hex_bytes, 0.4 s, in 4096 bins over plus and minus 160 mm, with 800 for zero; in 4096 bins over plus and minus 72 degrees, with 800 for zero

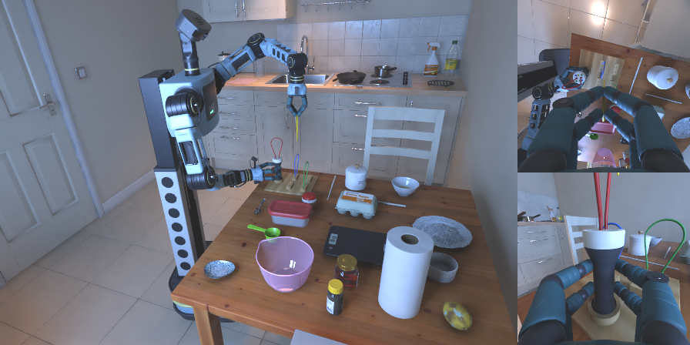R 45 718 1432, 96 0 27, 27 0 -96, 21, tips 19 -18 130, 19 19 130, -19 19 130, -19 -18 130. L 146 439 1440, -1 100 1, 99 1 -17, 0, tips 19 6 131, 19 -6 131, -19 -8 131, -19 8 131. Base. Camera 788, -3 45 89, 100 7 0

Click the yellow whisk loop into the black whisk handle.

800800800800800800F2380080080080080080080080080080080080080A4A873B7EE7FB76CFFF800800800800800800800800800800800800800800800
